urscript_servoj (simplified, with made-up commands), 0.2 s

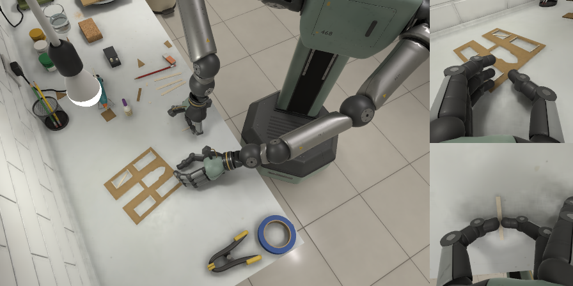R joints -40 131 13 120 -50 -1 -81, 453 -425 2, 12 -17 -98, -71 -70 4, 1, tips 0 -12 128, 23 96 135, 0 7 130, -23 99 132. L joints 56 -20 -61 39 -22 -3 114, 639 -393 34, 35 -88 -32, -93 -30 -21, 20, tips 0 20 145, 23 -18 147, 0 -18 147, -23 -18 147. Torso joints 569. Camera 972 -197 962, -44 -12 -89, -28 96 1
right: servoj([-0.6941, 2.2778, 0.2259, 2.0980, -0.8803, -0.0156, -1.4222])
right: rq_move(253)
right: set_thumb([0.000, -0.012, 0.128])
right: set_index([0.023, 0.096, 0.135])
right: set_middle([0.000, 0.007, 0.130])
right: set_ring([-0.023, 0.099, 0.132])
left: servoj([0.9750, -0.3486, -1.0666, 0.6879, -0.3855, -0.0444, 1.9830])
left: rq_move(215)
left: set_thumb([0.000, 0.020, 0.145])
left: set_index([0.023, -0.018, 0.147])
left: set_middle([0.000, -0.018, 0.147])
left: set_ring([-0.023, -0.018, 0.147])
set_torso([0.569])

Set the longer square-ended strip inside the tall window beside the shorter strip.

right: servoj([-0.6595, 2.2751, 0.2209, 2.1076, -0.8944, 0.0008, -1.4237])
right: rq_move(255)
right: set_index([0.023, 0.099, 0.133])
right: set_middle([0.000, 0.006, 0.130])
right: set_ring([-0.023, 0.095, 0.135])
left: servoj([0.9765, -0.3555, -1.0667, 0.6638, -0.3931, -0.0365, 1.9859])
left: set_thumb([0.000, 0.019, 0.145])
left: set_ring([-0.023, -0.016, 0.146])
